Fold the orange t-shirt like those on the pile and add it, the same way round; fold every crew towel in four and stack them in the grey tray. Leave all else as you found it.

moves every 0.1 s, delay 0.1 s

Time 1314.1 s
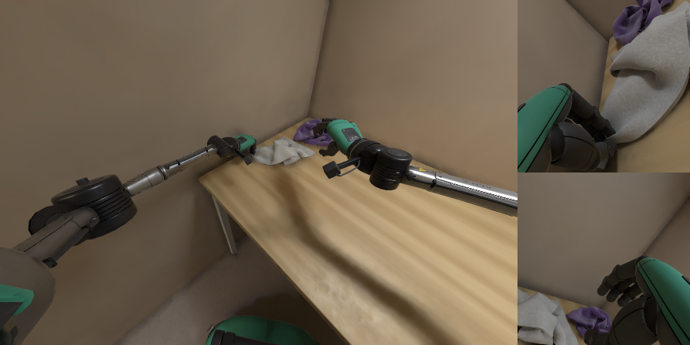C545 R546577358484574565482433572044t515518624i521576626m504576625r487577621l473578609e620545252 L490621399511593536443536426000t514462625i521447626m505449627r487453622l472451609e425567296 E509538

hold
L500503500
L500501500500500500500t507456474i497527486
L500497499501500499500
L500492497
L500487496501500498500t506458476i497526487
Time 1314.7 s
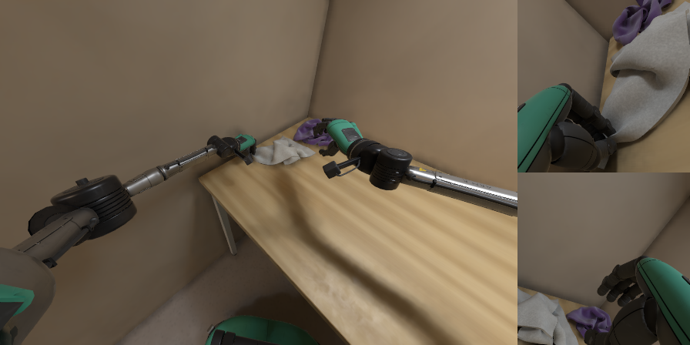C545 R545577358484574565482433572044t515518624i521576626m504576625r487577621l473578609e620545252 L490621399512592537443537426000t515461625i522447626m504449627r487453622l472451609e424567296 E509538

L501483494502500497500t504465483i497522490m501514493
L501481493502500497500t503472488i498518493m500512494
L501480492502500497500t503476491i498516494m501510495
L500480491502501497500
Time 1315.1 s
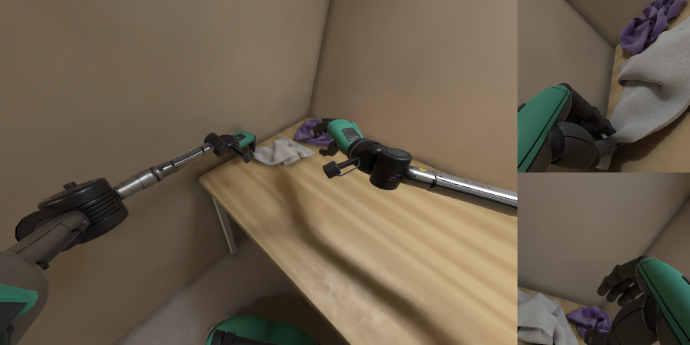C545 R545577358484574565482433572044t515518624i521576626m504576625r487577621l473578609e620545252 L491615397514591539445540427000t515461625i521447626m502450627r487453622l472451609e420567294 E509538

L499481489502501496500i502516494
L499481488502500496500t504475490
L500481487502500496500
L500482486502501496500
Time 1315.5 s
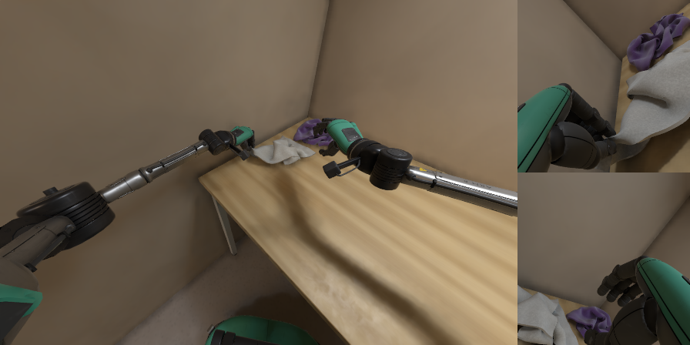C545 R546577358484574565482433572044t515518624i521576626m504576625r487577621l473578609e620545252 L491606392519589542447545429000t514462625i521447626m502450627r487453622l472451609e414568291 E509538

L499482486502501496500e485497492
L499483486502500496500
L499484485502500496500
L500484485501500496500
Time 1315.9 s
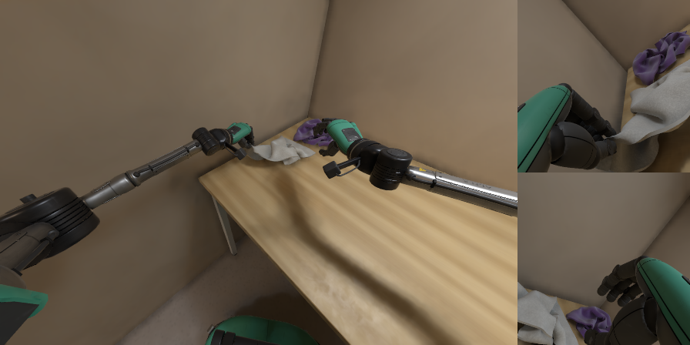C545 R546577358484574565482433572044t515518624i521576626m504576625r487577621l473578609e620545252 L491600388524587544448550430000t514462625i521447626m502450627r487453622l472451609e409568287 E509538

L500484485501501496500
L499485486502501496500
L499488486502500497500
L500489488501500497500
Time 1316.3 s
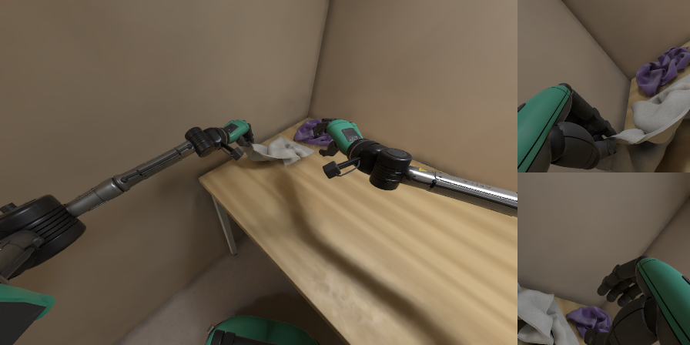C545 R546577358484574565482433572044t515518624i521576626m504576625r487577621l473578609e620545252 L491593382529584546451554431000t514462625i521447626m502450627r487453622l472451609e404568283 E509538

L500492490501500498500
L500495493
L500497496500500499500
hold
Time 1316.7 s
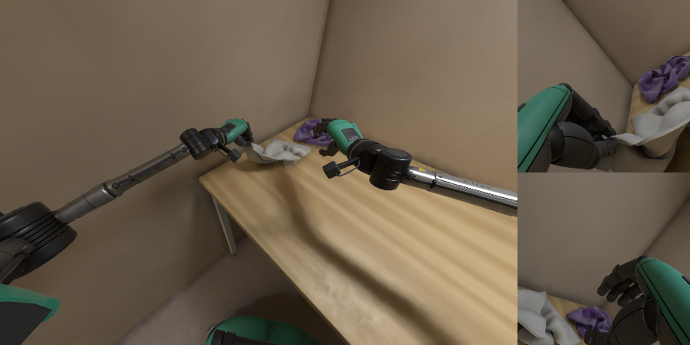C545 R546577358484574565482433572044t515518624i521576626m504576625r487577621l473578609e620545252 L491589377532582547453557432000t514462625i521447626m502450627r487453622l472451609e402569281 E509538

hold
hold
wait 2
R499503501t500501500i500498500m500498500r500495500l500495500
R498507502501499500500t501512498i500494499m500497499
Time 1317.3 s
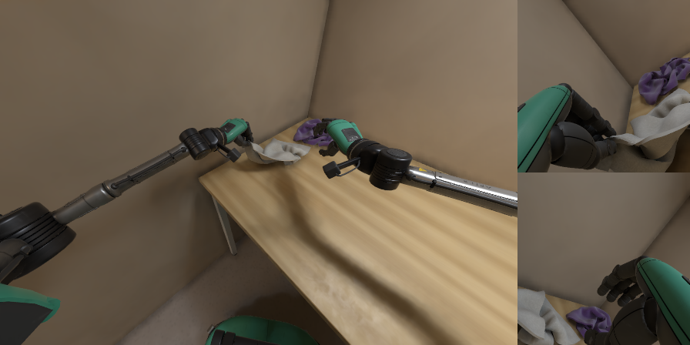C545 R546577358484574565482433572043t515518624i521576626m504576625r487577621l473578609e620545252 L491589376532582547454557432000t514462625i521447626m502450627r487453622l472451609e401569280 E509538

R497513505502497501500t500503500i500497500m500498500r500499500l500498500
R495518507502496501500t500507499i500496499m500498499r500499500l500499500
R494524509503496501500t501517496i500490498m500494499
R493528511503496501500t500499500i500499500m500499500r500498500
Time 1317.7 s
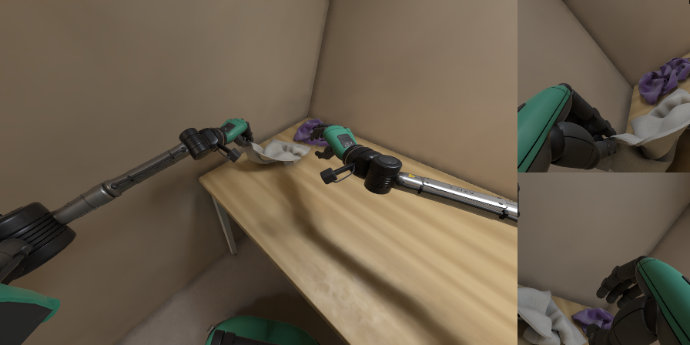C545 R544583361481573566480432570032t515525623i521571625m504573625r487573621l473574609e618549253 L491589376532582547454557432000t514462625i521447626m502450627r487453622l472451609e401569280 E509538

R492529512503495501500t501508499i500495500m500497500
R492528513504495501500t499489503i500505502m500501501e487524506
R492527514504495501500i500503501
R492527514503495501500
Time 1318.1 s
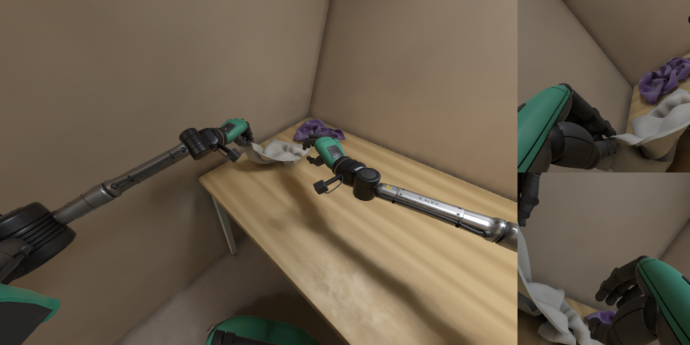C545 R540595366475569568476428565026t515528624i521568625m504571625r487572621l473574609e614559256 L491589376532582547454557432000t514462625i521447626m502450627r487453622l472451609e401569280 E509538

R492527515503495501500
R493525515503496501500
R494523514503497501500e474536499
R495520513503497501500e474531499
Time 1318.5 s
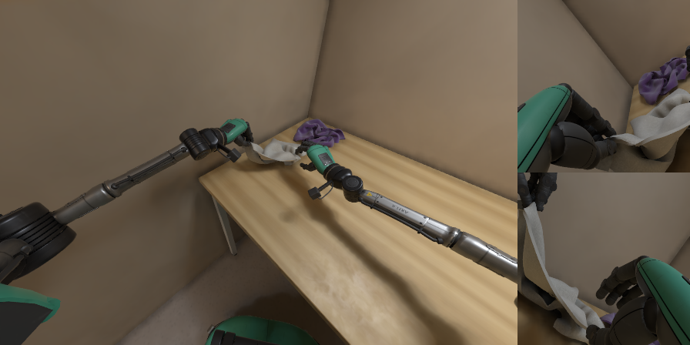C545 R537605373470566568473425561033t515523625i521571626m504571625r487572621l473574609e606572257 L491589376532582547454557432000t514462625i521447626m502450627r487453622l472451609e401569280 E509538

R496516509e481519501
R498509506
R499503503
hold
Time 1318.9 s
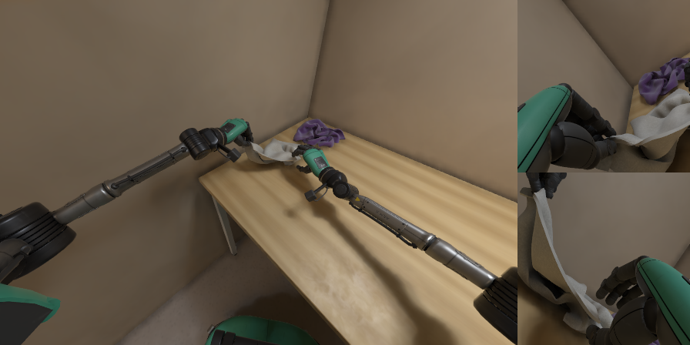C545 R535611376468565569472424558033t515523625i521571626m504571625r487572621l473574609e598580257 L491589376532582547454557432000t514462625i521447626m502450627r487453622l472451609e401569280 E509538

hold
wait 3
R499499500
hold
hold
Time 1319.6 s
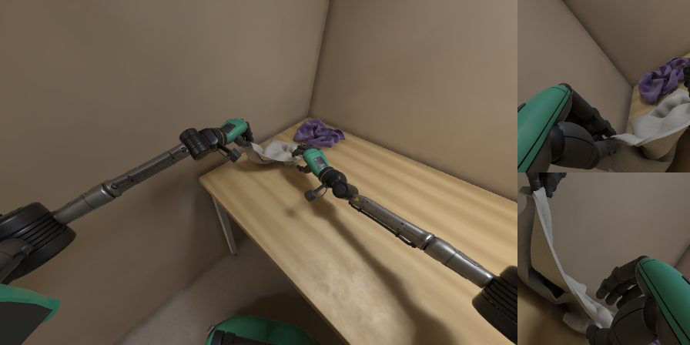C545 R535611376468564569472424558033t515523625i521571626m504571625r487572621l473574609e598580258 L491589376532582547454557432000t514462625i521447626m502450627r487453622l472451609e401569280 E509538

hold
R498501502
R497501506
R495501510
R495501512
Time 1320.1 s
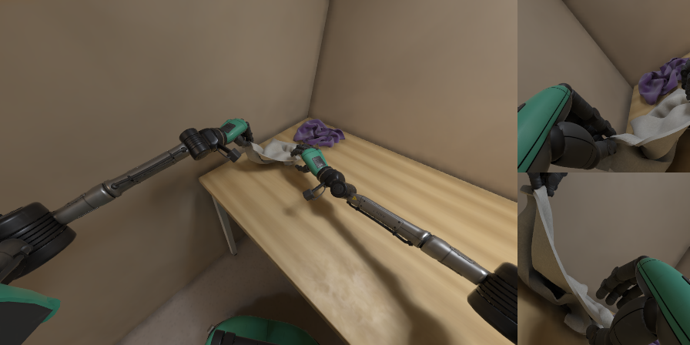C545 R534611377468565569472424558033t515523625i521571626m504571625r487572621l473574609e596580259 L491589376532582547454557432000t514462625i521447626m502450627r487453622l472451609e401569280 E509538

R494501512
R494499511
R495499509
R496498508
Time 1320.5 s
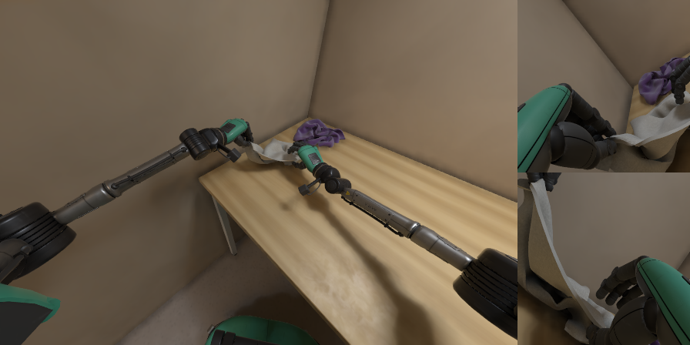C545 R532612383467564569472424558033t515523625i521571626m504571625r487572621l473574609e593578264 L491589376532582547454557432000t514462625i521447626m502450627r487453622l472451609e401569280 E509538

R497498506
R497497504
hold
R500498501
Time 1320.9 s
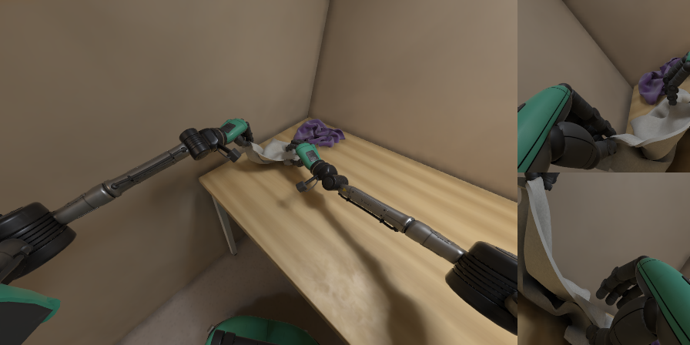C545 R530611385468565569472424558033t515523625i521571626m504571625r487572621l473574609e591577266 L491589376532582547454557432000t514462625i521447626m502450627r487453622l472451609e401569280 E509538

R501499500
hold
hold
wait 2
R501500496500502501500t500497500i500503500m500503500r500503500l500503500 L500498499
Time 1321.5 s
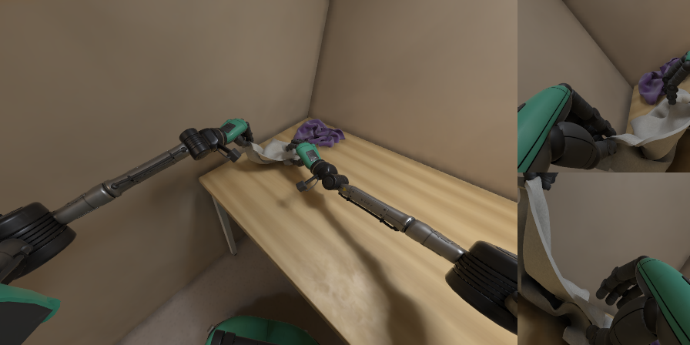C545 R530611385468564569472424558033t515523625i521571626m504571625r487572621l473574609e591577266 L491589376532582547454557432000t514462625i521447626m502450627r487453622l472451609e401569280 E509538

R504500491500503501500 L500497498
R506500487e507510485 L501494497
R506500486m500501500e512502489 L501491496
R504504486499500499500e511500490 L501489495
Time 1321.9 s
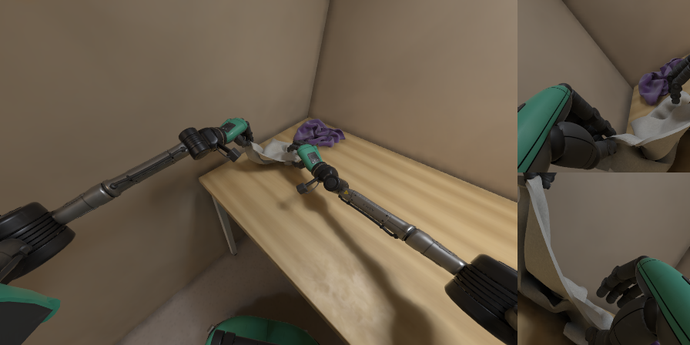C545 R532611382469564570475423559038t514520625i521574626m504574625r487574621l473577609e592581262 L491588376532582547454557432000t514462625i521447626m502450627r487453622l472451609e401569280 E509538

R503507486e509500491 L501489494
R502506488498500499500 L501489494
R501507489498500499500 L501489494
R499507491498500499500 L501489495
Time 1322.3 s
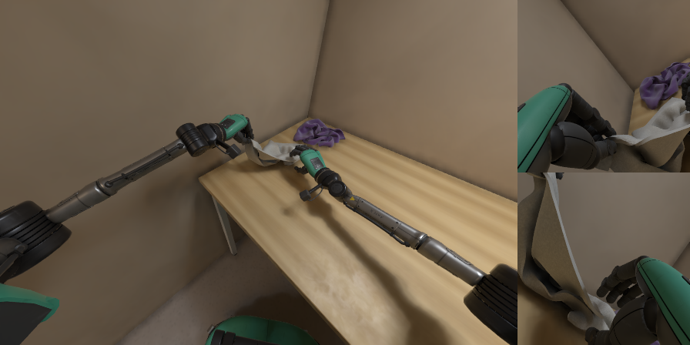C545 R534613377470565569474424560039t514520625i521574626m504574625r487575621l473577609e596581258 L491584374532582547454557432000t514462625i521447626m502450627r487453622l472451609e400567280 E509538

R498507493498500499500 L501489495
R498504496497500499500 L501490495
R498502498 L501491496
R499501499 L501493497
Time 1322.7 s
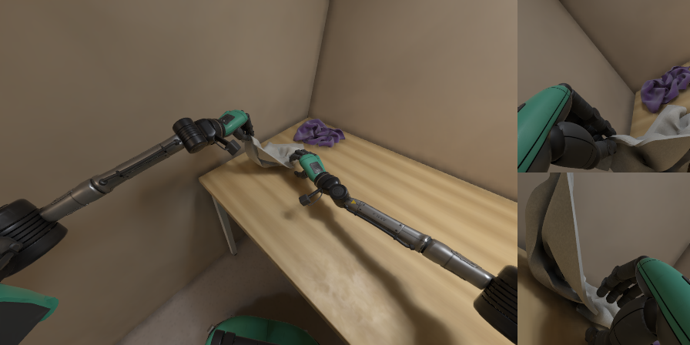C545 R533616374471568567473427563039t514520625i521574626m504574625r487575621l473577609e598579258 L492579372532582547454557432000t514462625i521447626m502450627r487453622l472451609e399566280 E509538

L501495498
hold
hold
hold
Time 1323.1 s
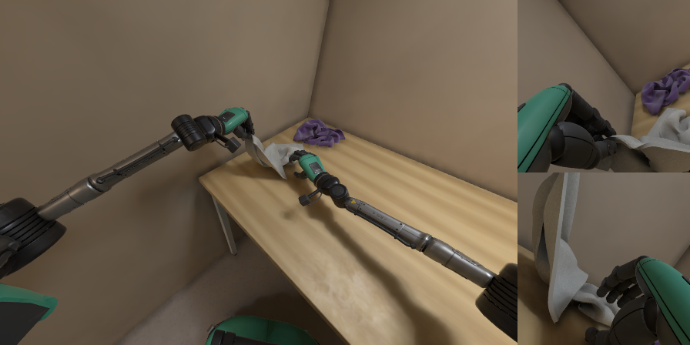C545 R533616373471569566473428563039t514520625i521574626m504574625r487575621l473577609e598579258 L492577371532582547454557432000t514462625i521447626m502450627r487453622l472451609e399566280 E509538

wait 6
L500499499
hold
R500499499t501497500i500502500m500502500r500502500l500502500
R501498497
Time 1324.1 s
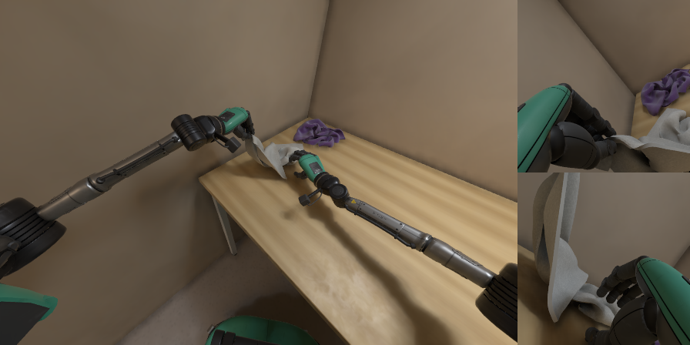C545 R533616373471569566473428563039t514520625i521574626m504574625r487575621l473577609e598579258 L492577371532582547454557432000t514462625i521447626m502450627r487453622l472451609e399566280 E509538

R502497495 L500499500
R504495493500501500500 L500498500
R505493490 L500497500
R507491486500502500500 L501496499
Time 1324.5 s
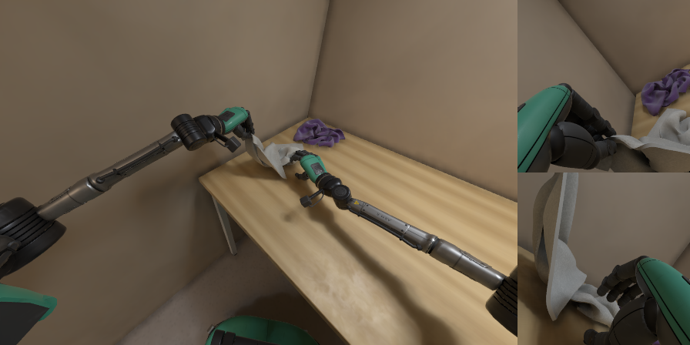C545 R534615371472569567473428564044t515517625i521576626m504576625r487576621l473578609e600578257 L492577371532582547454557432000t514462625i521447626m502450627r487453622l472451609e399565280 E509538

R507490483500502500500 L501496499501500500500
R508489481500502500500 L501496499
R506490482500503501500 L501495499
R504491484500504503500 L501494499500500499500
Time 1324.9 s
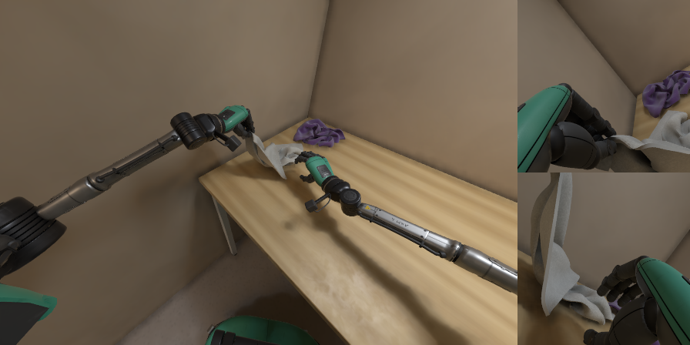C545 R537611364474569567475428564044t515517625i521576626m504576625r487577621l473579609e607574253 L493575371532582548454558433000t514462625i521447626m502450627r487453622l472451609e399565281 E509538

R501493486501506506500 L501494499
R500494487502508509500 L501494499
R498495488502509511500 L501493499501499500500
R498496488502509511500 L501494499
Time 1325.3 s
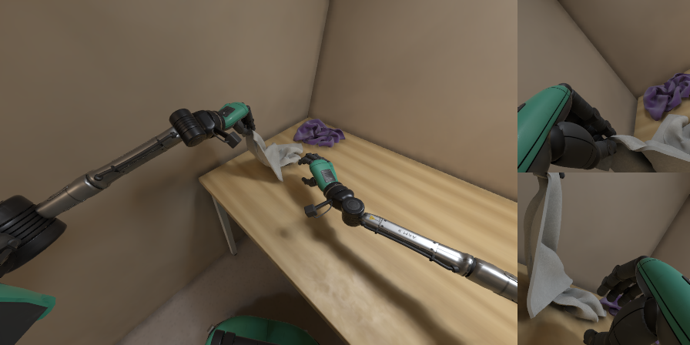C545 R538608359474565571489425565044t515517625i521576626m504576625r487577621l473579609e609574249 L493573370533581548454558433000t514462625i521447626m502450627r487453622l472451609e399565281 E509538

R498496489502509511500 L501494499
R497497490502509512500 L501493500
R497497491503509512500e493511495 L501493499501500499500
R497498491503509511500 L501494499
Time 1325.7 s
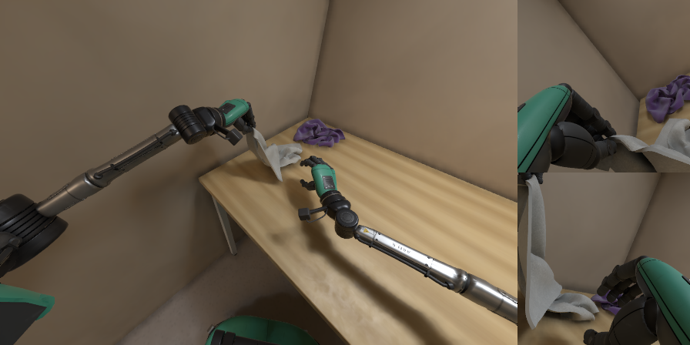C545 R537606355473560575507423564044t515517625i521576626m504576625r487577621l473579609e608579245 L493571370533581549455559433000t514462625i521447626m502450627r487453622l472451609e400565282 E509538

R496498491503510511500 L501494499
R495498491502510512500 L502494499500499500500
R495498492502509512500 L501493499
R495499493502509511500 L501493499
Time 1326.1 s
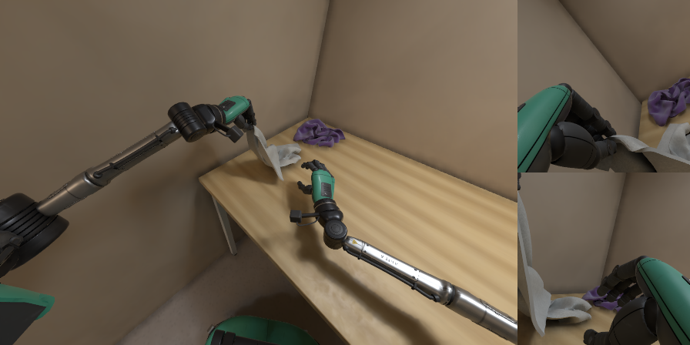C545 R536605351474552582531424558044t515517625i521576626m504576625r487577621l473579609e604584243 L494568370533580550456559433000t514462625i521447626m502450627r487453622l472451609e400565282 E509538

R494499493502509511500 L501493500501500500500
R494499493502509512500 L501494499
R493498494502508512500 L501494499501500499500e499496501
R493499494501508513500 L501494499
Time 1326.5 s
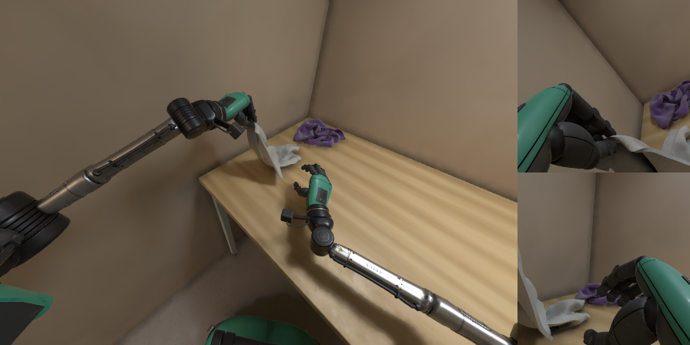C545 R533605348476545586550430551044t515517625i521576626m504576625r487577621l473579609e598590241 L495566370533580550456560433000t514462625i521447626m502450627r487453622l472451609e400564283 E509538

R494499494500507513500e486510500 L501494499
R494500493500507513500e486509500 L502493499500499500500
R493499493501507513500 L502493500
R493499494501508512500 L501493500
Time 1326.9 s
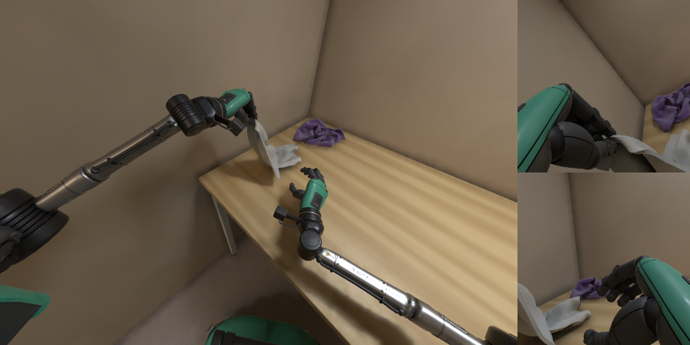C545 R531604346477541588567440545044t515517625i521576626m504576625r487577621l473579609e593594240 L495563370533579551457561433000t514462625i521447626m502450627r487453622l472451609e400563283 E509538

R494499495501507511500 L500495499
R494499495500506510500 L500495499501500499500
R494500496500505509500 L501495499
R495500496501505508500 L501496499
